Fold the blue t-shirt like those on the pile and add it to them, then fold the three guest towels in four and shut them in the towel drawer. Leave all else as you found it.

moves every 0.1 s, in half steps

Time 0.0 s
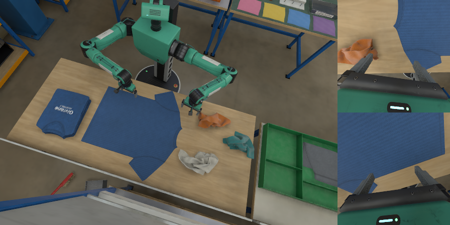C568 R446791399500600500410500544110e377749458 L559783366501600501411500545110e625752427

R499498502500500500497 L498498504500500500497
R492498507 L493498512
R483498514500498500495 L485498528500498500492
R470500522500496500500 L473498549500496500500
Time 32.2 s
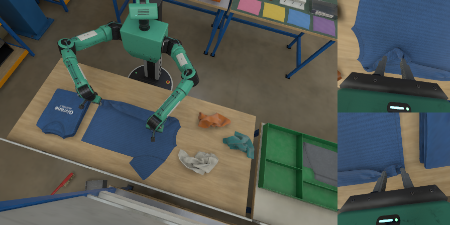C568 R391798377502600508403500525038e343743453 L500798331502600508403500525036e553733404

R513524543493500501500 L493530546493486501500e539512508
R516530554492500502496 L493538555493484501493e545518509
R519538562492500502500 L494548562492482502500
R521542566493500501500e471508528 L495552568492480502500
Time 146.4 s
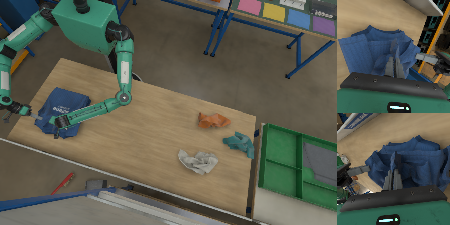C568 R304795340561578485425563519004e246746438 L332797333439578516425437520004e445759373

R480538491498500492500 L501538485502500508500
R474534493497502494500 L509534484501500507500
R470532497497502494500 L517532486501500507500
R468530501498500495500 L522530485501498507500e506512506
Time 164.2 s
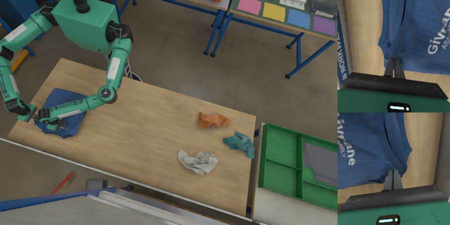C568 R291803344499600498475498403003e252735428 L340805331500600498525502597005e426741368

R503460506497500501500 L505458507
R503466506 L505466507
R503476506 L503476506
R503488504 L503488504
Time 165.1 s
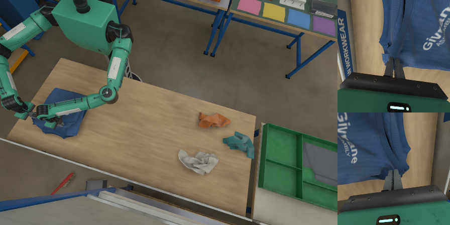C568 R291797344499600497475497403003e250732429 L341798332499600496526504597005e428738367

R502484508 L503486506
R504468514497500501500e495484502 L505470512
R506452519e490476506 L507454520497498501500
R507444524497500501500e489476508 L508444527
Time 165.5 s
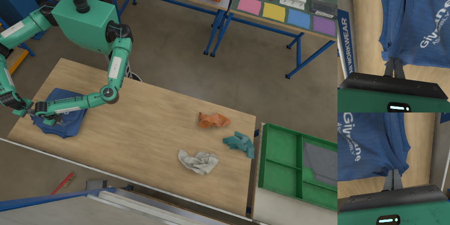C568 R292790347499600495475495403003e248729430 L341791335499600495525505597005e430736366

R509438530497500501500e482474516 L511438531497500501500
R510434535497502501500 L511434533495500502500e518466492
R512436541497500501500 L514438542
R513438543496500500500 L515438544497500501500
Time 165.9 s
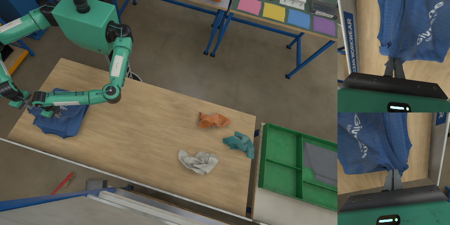C568 R294776355498600492475492404003e244723435 L344778342498600492525508597005e435729364

R515444549496500503500 L517444548497500501500
R521446550496500503500 L518446551496500500500
R524450552497500501500 L524450552496500500500
R528452554497500501500 L528454554497502501500
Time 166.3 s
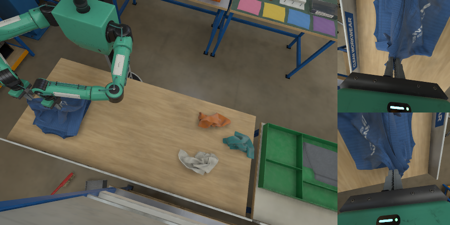C568 R298765366497599489475488404003e239718440 L347766353497599489525512596005e440725364

R528460554497500501500 L530462555497500501500
R528466549 L527468551497500501500
R524476540498500499500 L524474540497500501500
R518484530 L519482528
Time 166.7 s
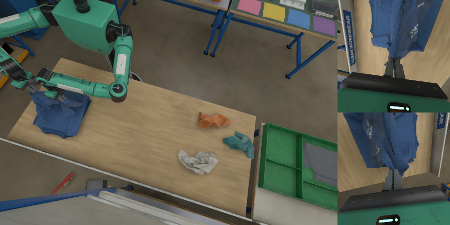C568 R303759376497599486475486404003e237716444 L353760363496599487525514596005e445722364

R511490517500500500500 L509492516
hold
hold
hold
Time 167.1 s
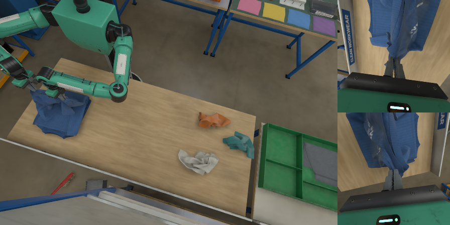C568 R304758377497599486475486404003e237716444 L353760364497599487525513596005e446722364

hold
B499500500
B492499500
B480497500
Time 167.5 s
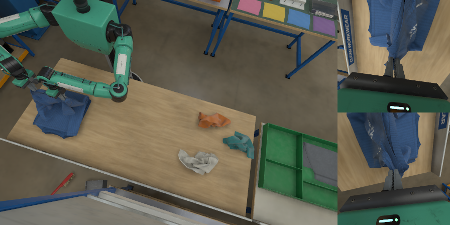C568 R304759378497599487475487404003e237716445 L353760365497599488525513596005e446722365

L504494509497500501500 B468495500
B457494500
B448492500
B442491500
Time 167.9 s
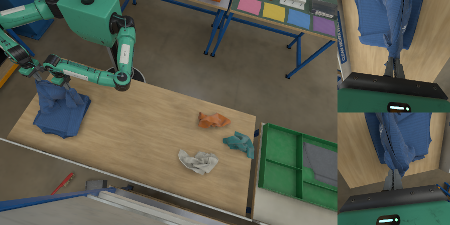C568 R307758399497599486475486404003e239715464 L356759387496599486525514596005e449722383

B439491500
B438491500
B439491500
B443492500
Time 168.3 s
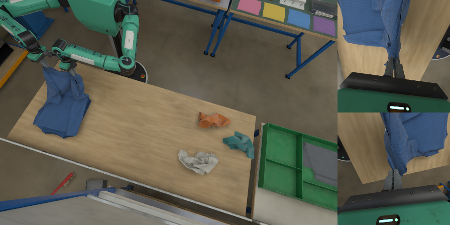C568 R310758426497599486475486404003e243716490 L359759413497599486525514596005e452722410

B450493500
B459494500
B470495500
B482497500
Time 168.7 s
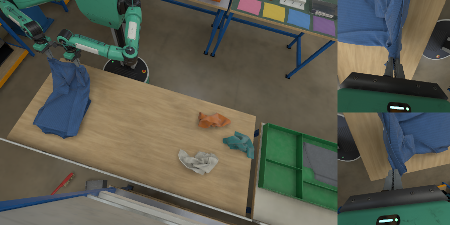C568 R312758443497599486475486404003e245716508 L361759430497599486525514596005e454722428

hold
hold
hold
hold
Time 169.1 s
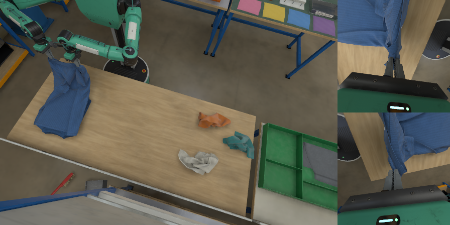C568 R312759442497599487475487404003e245716510 L361760429497599487525514596005e454722430

hold
hold
hold
hold
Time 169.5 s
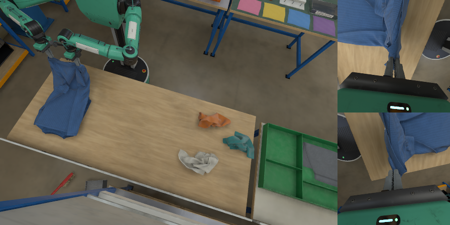C568 R312758443497599486475486404003e245716510 L361759430497599486525514596005e454722430

hold
R503498504 L503498504
R505504512497500501500 L505506512497500501500
R509514521495500502500 L510516519495500502500
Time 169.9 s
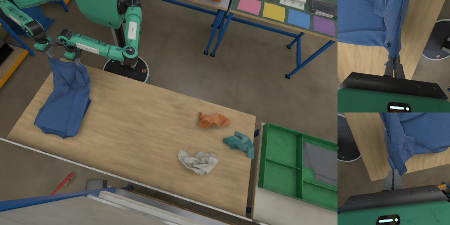C568 R312759443497599486475485404003e245716511 L362760431496599486525515596005e455723430

R514526528492500502500 L514526528492500502500
R516534534489500503500 L516532534489500503500
R516540538486500504500 L516540538486500504500
R517544541486500504500 L518544539486500504500
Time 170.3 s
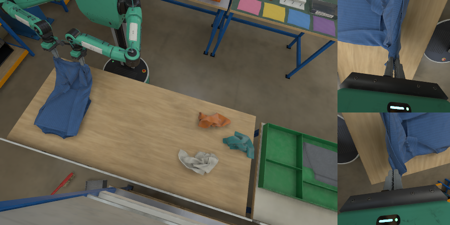C568 R315767451494597477476476406003e243720514 L365769438494597477524524594005e458727430

R517546541486500504500 L518546539487500502500
R518546539486500504500 L518548537487500502500
R518548539489500503500 L518548537486500504500
R518548537489500503500 L518550537486500504500
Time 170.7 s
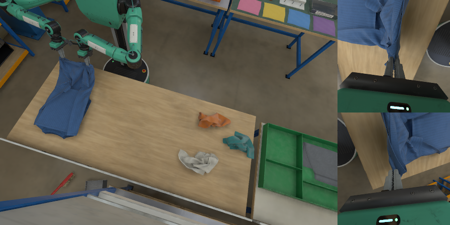C568 R319778459492594468476467409003e241726518 L368779447491594467523534591005e460733431

R518550537488500505500 L518550535487500502500
R518552535487500502500 L518552535487500502500
R516552534487500502500e501530507 L517552532487500502500
R516552534489500503500 L517552532487500502500
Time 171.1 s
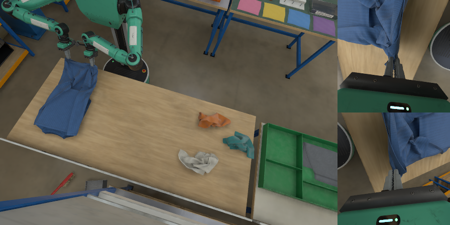C568 R322790467489590459477457413003e241733519 L372791454490591459523543588004e460740433

R517552532489500503500 L515552531489500503500
R515554531489500503500 L513554530489500503500
R512556529489500503500 L513556527489500503500e492534511
R509558530491498504500 L511556526489500503500e493532510
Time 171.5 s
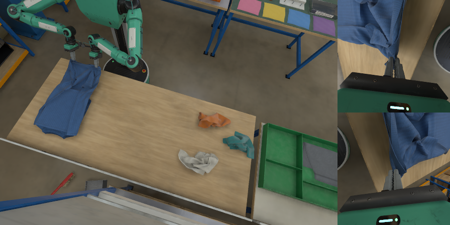C568 R325802473488587452478450416003e243742521 L374803460487587452522550584004e458748435

R508558527491498504500 L509558525490500501500
R509558525492500502500 L507558524492500502500
R507554524493500501500 L506554522492500502500
R506550522493500501500 L507550520493500501500
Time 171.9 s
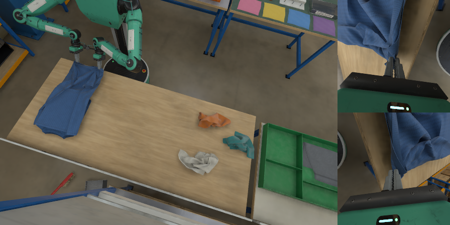C568 R326813477487584447479445419003e245752524 L375814464486584447521555581004e456757438

R504540514495500502500 L506542515495500502500
R504530509496500503500e507514499 L506530510
R503514506 L503514506
hold
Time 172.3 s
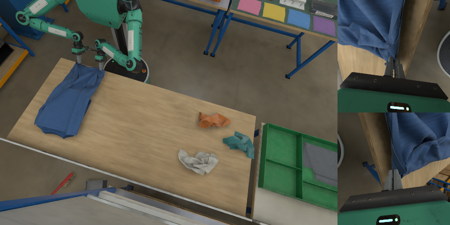C568 R327820479486582445480443421003e246756525 L376821466486582445520557580004e456761440

L501500503498500499500
hold
hold
hold
R503504506 L504504505
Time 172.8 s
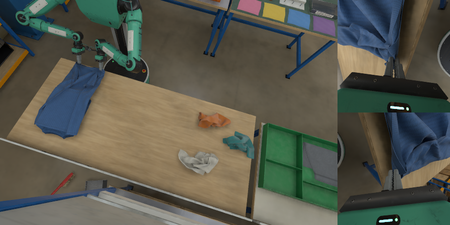C568 R327820479486582445479443421003e246756525 L376822467486582445521557579004e455761440

R503510511 L506508510
R503508511 L504508509
R503504506500500500523 L502504508499500502521
R503502504 L503502504
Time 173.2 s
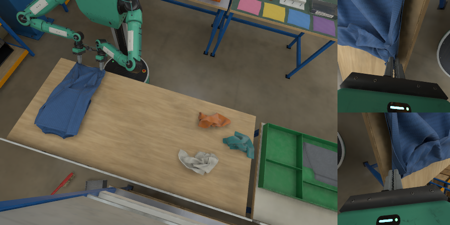C568 R327822481486582445479443421003e246757526 L376823468486582444521557579004e455763441

L504500502500500500500
hold
hold
hold
R501496503 L501496503
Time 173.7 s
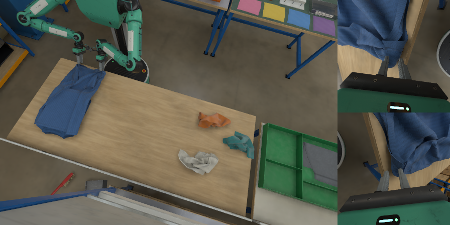C568 R327822481486582445479443421026e246757526 L376824468486582444521557579025e455763441

R502484508505500498500 L503484506505500498500
R502470513511500497500 L506468510513500498500e506480489
R502454513518500496500 L508454511519500494500e510470485
R501442512524502493503 L509444512523500494503e517468486
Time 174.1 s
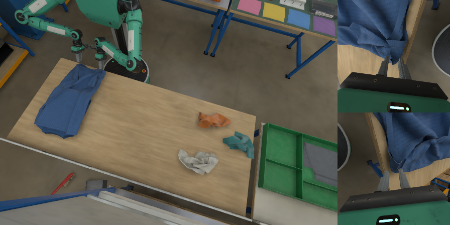C568 R327816483487587452478450416026e245753525 L377817470488587452522550584025e456759439

R494432503525508491500 L512432504525494495500e523466487
R488426493523512492503 L515428494524488497500e529466488
R483424482521516491500 L514428483523484499500e531462489
R479428471521516491500 L514434474522482498504
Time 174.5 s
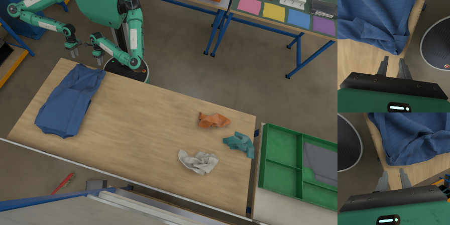C568 R324801482490594468468467411031e241741524 L380803468493594468516533593028e462752436

R475434462518516492500 L514438466520484497500
R473440453517516493504 L513444459519486499500
R471446448515514492500 L513452455516486500500
R471450444515512494500e500464487 L514456453516488500504
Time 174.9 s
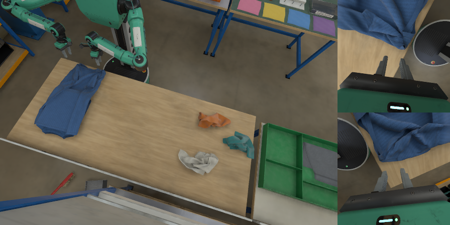C568 R318788472493598482457481412035e240732523 L382791459497598481505519598032e470744435

R471456441513512493500e505468482 L513460450514490499500
R470460438512510495503 L511466447514488499500
R466464436512510495500 L510470444512488499500
R467466435510510494500 L510472444512490499503
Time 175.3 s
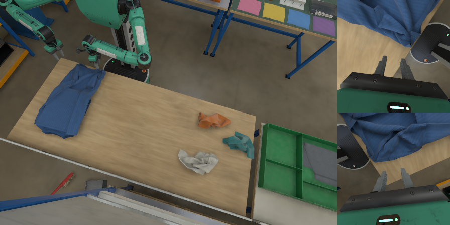C568 R311779458497600493449492414038e241726519 L385783447499600492497508600036e476739435

R470472438509510496500 L511476447512492499500
R471474444508508498500 L509480450509492500500
R477480454505506498500 L508484461507494499500
R486486467503504499500 L505488473
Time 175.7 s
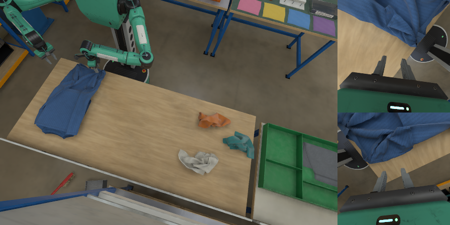C568 R305774445500600499444499417038e243725514 L386779436500600500491500600039e478737436

R492492485 L503494486500498500500
R499496497500500500500 L501498498500498500500
L501498503
hold
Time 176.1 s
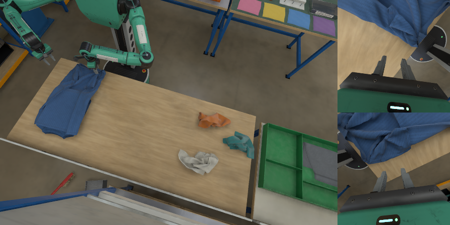C568 R304773443500600500443500418038e244724513 L387778434500600500490500600039e479737435

R500500500 L499500502
R498508495500498500500 L490506501500504500500
R496518486500494500500 L477514501500508500500
R493530476500488500500 L464524499500510500500
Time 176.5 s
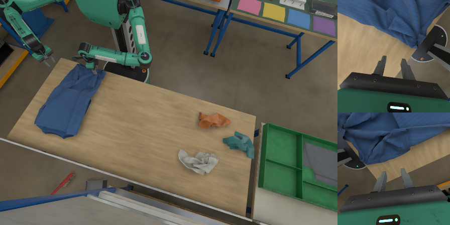C568 R303776440500600500446500416038e244725512 L383781434500600500494500600039e476737435

R489540469500486500500e511512483 L454530498500512500500
R489550467499484502500e511512483 L449538497500516500500
R489552467497482501500 L448544499499518502500
R491556470498482499500 L450548500499518502500e454516498
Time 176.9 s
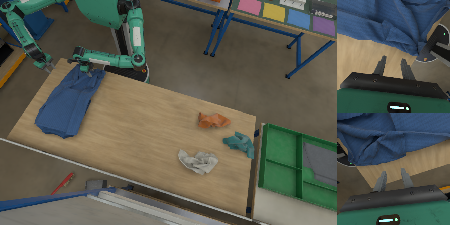C568 R301786434500600500456500410038e247728508 L373789433500600501505499600039e466741434

R492560473500482500500 L452550501500520500500
R494564477499480502500 L459554500497520501500
R494566481497480501500 L468558501497520501500
R499566490497484501500 L477560501499516502500
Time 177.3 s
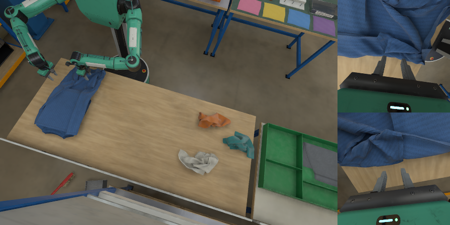C568 R299802428500600500471500404038e250734506 L363803433500600500521500598039e457746434

R499570497499488502500 L482562504500512500500
R500570500500494500500 L489566503500506500500
R502570501 L491568504
R504564502 L496564503
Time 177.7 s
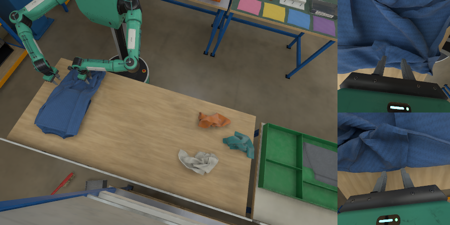C568 R298818427500600501475501403038e252742505 L360818434500600500525499597039e453753436

R504558502e514524491 L498558504
R502546501 L499546502
R501532503 L502532501
R502516501 L502516501
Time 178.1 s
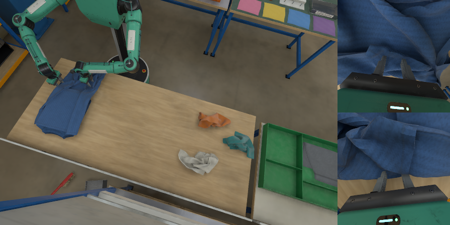C568 R298827427500600500475501403038e254746504 L360827434500600500525500597039e452758438

L501504503499500502497
hold
L502498501500500500500
hold
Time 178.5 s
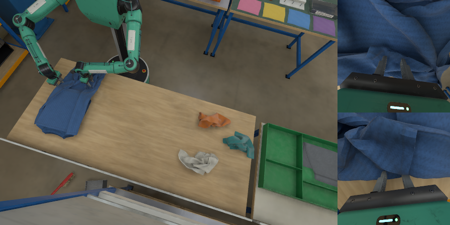C568 R299828427500600500475500403038e255747504 L360827434500600500525500597036e452759438

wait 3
R501498503
R501500503 L502500501
R504502502 L502502501
R504504502 L504504502
R502504501 L504504502
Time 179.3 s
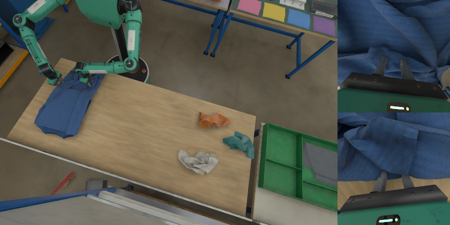C568 R299829427500600500475500403038e255747504 L360828434500600500525500597036e452759439

R501502503 L502504501
R501502503
R501504503 L501502503
R502504501 L501502503
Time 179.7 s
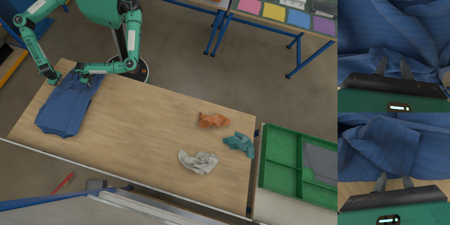C568 R298830427500600500475500403038e255747504 L360829434500600500525500597036e452759439

L502504501
L502504501
hold
L502502501
hold
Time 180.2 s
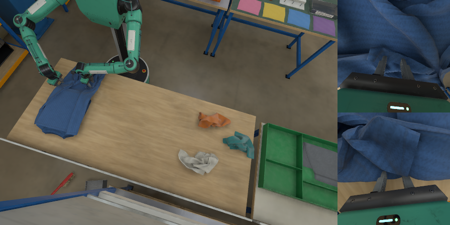C568 R298830427500600500475500403038e255748504 L360830434500600500525500597036e452760439

hold
R501502503500500500493 L502502501500500500495
R503502504
R503504504500500500495 L501500503500500500494
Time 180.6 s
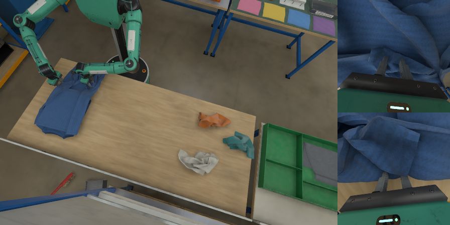C568 R299830427500600500475500403032e255748504 L360830434500600500525500597032e452760439

R502502505 L503502504
R502502508500500500494 L503502504500500500495
hold
R503502506502500501495 L503502504500500500494
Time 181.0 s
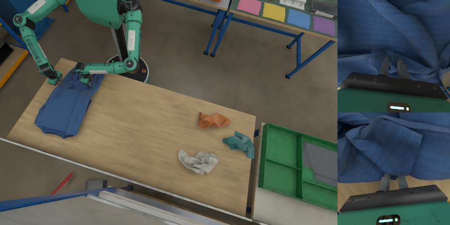C568 R299830428500600499475500403021e255748505 L360830434500600500525500597021e452760439

R502502508
R503504506500500500494 L503502504500500500494
R503502506
R502502508500498500495 L503502504500500500495
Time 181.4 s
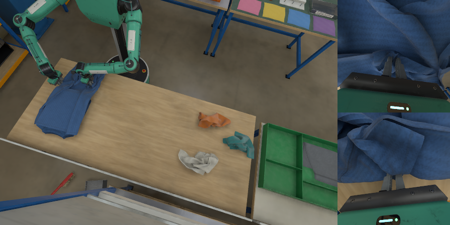C568 R299830428500600500474500403010e254748505 L360830435500600500525500597010e452760439

R502504508500498500495 L503502504500500500495
R503502506 L502502505
R503502506
R502504505502500501500 L503504504
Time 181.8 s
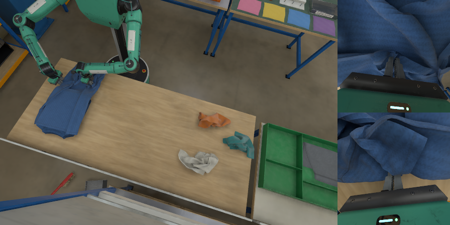C568 R299830429500600499475499403004e254748506 L360830435500600500525500597005e452760439

L504502502500500500490
R503502504
hold
L501504503
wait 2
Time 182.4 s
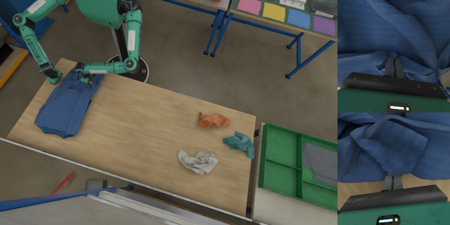C568 R299830429500600500475500403004e254748505 L360830435500600500525500597004e452760439

R502494505500496500500 L503494504500506500500
R502484508500490500500 L505484503500510500500
R503470511500484500500 L507472504500516500500
R505460512500480500500 L507460504500520500500
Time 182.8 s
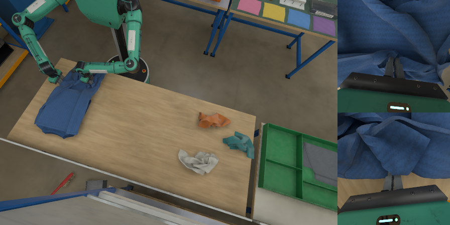C568 R299828430500600500480500402004e253746507 L360828435500600500530500595004e453758438

R505454512500478500500 L509454505500522500500
R505450512500476500500 L509452505500524500500
R504450514500476500500 L509452505500526500500
R504452514502476501500 L509452505501526498500
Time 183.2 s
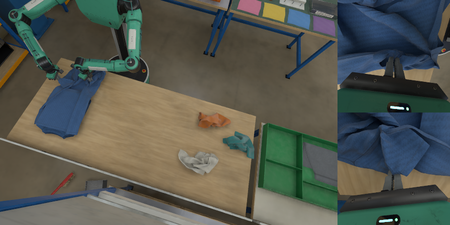C568 R300816433500600499499499400004e250741508 L362817436500600500548500588004e455753436

R505456512502476501500 L507454504500524500500
R505458512500478500500 L507458504500522500500
R503466511500482500500e495480502 L505466503500516500500
R502476508500488500500e499486497 L505476503500512500500
